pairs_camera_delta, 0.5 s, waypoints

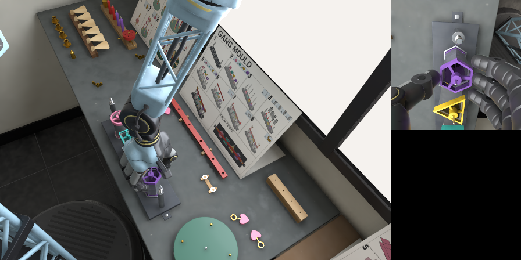R -126 120 863, -7 59 81, -86 37 -35, 48, tips 0 -36 176, 30 31 178, 0 35 179, -30 32 178. Camera 905, 6 -57 -82

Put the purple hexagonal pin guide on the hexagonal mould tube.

position x=+0 y=+4 z=+6 grip=-4 thumb thumb_x=+0 thumb_y=+1 thumb_z=-1 index index_x=+0 index_y=-1 index_z=+0 middle middle_x=+0 middle_y=-2 middle_z=-1 ring ring_x=+0 ring_y=+0 ring_z=+0
